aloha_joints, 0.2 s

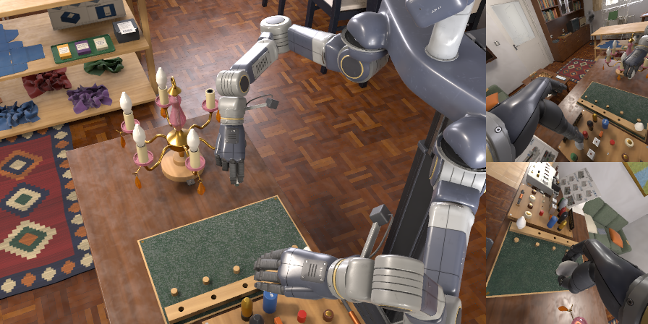R joints 59 78 -88 103 96 -62 -30, 447 -143 214, 1 0 -100, 35 94 0, 28, tips 15 26 124, 24 68 125, 7 69 125, -10 42 56, -22 42 51. L joints 50 72 -19 79 85 -111 -6, 486 309 432, -7 -42 -91, -85 50 -16, 96, tips 15 12 123, 21 -106 124, 4 -106 125, -13 -107 122, -28 -104 102. Torso joints 640. Base. Camera 733 751 1217, -22 -66 -72, -95 32 0
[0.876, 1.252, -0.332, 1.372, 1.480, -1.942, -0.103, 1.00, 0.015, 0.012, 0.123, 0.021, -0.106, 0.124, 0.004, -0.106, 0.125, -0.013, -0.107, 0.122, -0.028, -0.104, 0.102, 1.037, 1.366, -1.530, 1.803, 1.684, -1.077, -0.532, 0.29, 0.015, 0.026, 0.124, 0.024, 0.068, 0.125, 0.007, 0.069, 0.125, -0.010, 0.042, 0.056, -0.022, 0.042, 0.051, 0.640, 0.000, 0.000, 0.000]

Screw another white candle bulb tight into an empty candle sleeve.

[0.876, 1.255, -0.332, 1.370, 1.480, -1.943, -0.102, 1.00, 0.015, 0.012, 0.123, 0.021, -0.106, 0.124, 0.004, -0.106, 0.125, -0.013, -0.107, 0.122, -0.028, -0.104, 0.102, 1.137, 1.380, -1.460, 1.740, 1.873, -1.260, -0.845, 0.13, 0.016, 0.039, 0.120, 0.023, 0.062, 0.123, 0.006, 0.062, 0.122, -0.010, 0.042, 0.056, -0.021, 0.041, 0.052, 0.639, 0.000, 0.000, 0.000]
